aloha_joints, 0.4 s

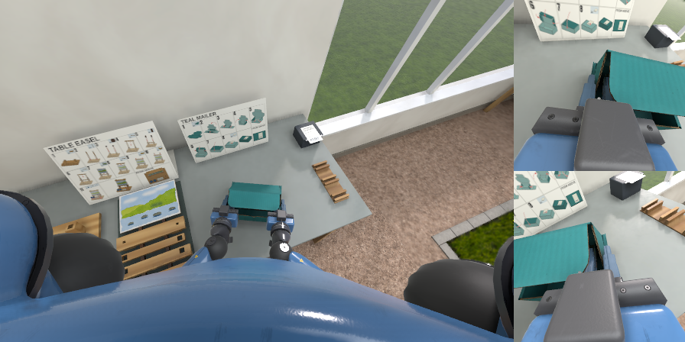R joints -55 -26 110 -65 -55 83, 390 -66 134, 91 0 -41, -1 -100 -4, 18. L joints -34 -34 113 -61 -33 73, 394 134 132, 91 -4 -41, -3 -100 3, 18. Torso joints 778. Base. Camera 98 5 887, 50 3 -86, 7 -100 0
[-0.587, -0.595, 1.978, -1.070, -0.570, 1.271, 0.19, -0.952, -0.461, 1.912, -1.138, -0.957, 1.456, 0.19, 0.778, 0.000, 0.000, 0.000]

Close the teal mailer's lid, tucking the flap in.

[-0.410, -0.678, 2.162, -0.453, -0.567, 0.581, 0.22, -0.793, -0.586, 2.126, -0.728, -0.806, 0.992, 0.22, 0.778, 0.000, 0.000, 0.000]
